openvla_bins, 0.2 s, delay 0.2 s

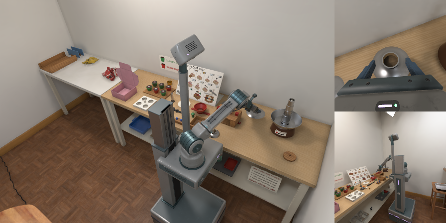R 715 -24 1841, 67 20 71, 56 50 -67, 86. Base. Camera 2069, -10 -76 -64

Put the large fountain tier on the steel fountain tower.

137 131 138 128 128 128 200 128 128 128
